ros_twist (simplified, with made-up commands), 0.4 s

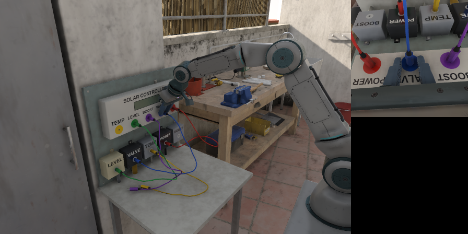R 737 23 258, 55 -6 -83, 10 100 -1, 28. Base. Camera 97 787 637, 56 -74 -38, -80 -59 -3

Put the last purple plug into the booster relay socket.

twist: {linear: {x: -0.044, y: 0.015, z: 0.045}, angular: {x: 0.00, y: 0.00, z: 0.00}}
gripper: {position: 0.028}
cmd_vel: {linear: {x: 0.000, y: 0.000}, angular: {z: 0.000}}
